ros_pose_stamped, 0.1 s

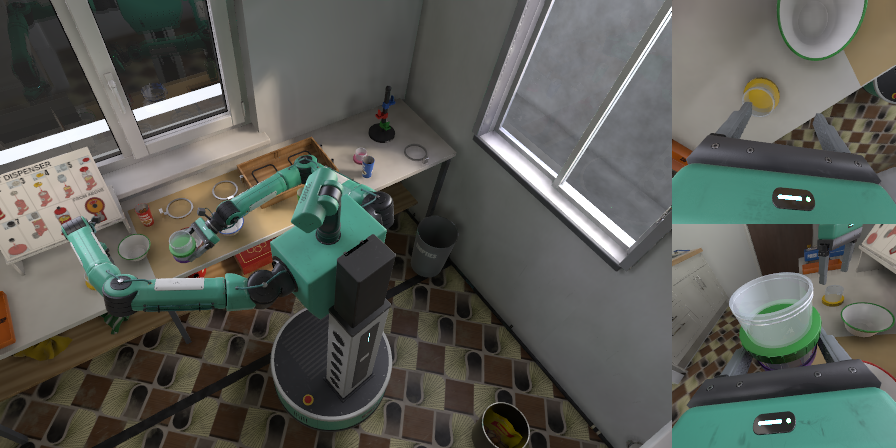R 472 338 168, 2 94 -34, 100 -2 0, 87. L 646 602 130, 0 0 -100, -85 -53 0, 91. Base. Camera -580 560 1618, 44 -41 -80, -64 -76 3
right_pose: {position: {x: 0.4723, y: 0.3381, z: 0.1679}, orientation: {x: -0.586, y: -0.571, z: -0.410, w: 0.403}}
right_gripper: {position: 0.0872}
left_pose: {position: {x: 0.6464, y: 0.6021, z: 0.1304}, orientation: {x: 0.874, y: -0.486, z: 0.002, w: 0.000}}
left_gripper: {position: 0.0913}
base: {forward: 0.0000, left: 0.0000, turn_left: 0.000}

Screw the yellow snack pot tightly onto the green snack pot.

right_pose: {position: {x: 0.4723, y: 0.3382, z: 0.1680}, orientation: {x: -0.586, y: -0.571, z: -0.410, w: 0.403}}
right_gripper: {position: 0.0815}
left_pose: {position: {x: 0.6630, y: 0.6360, z: 0.0958}, orientation: {x: 0.942, y: -0.336, z: 0.002, w: -0.006}}
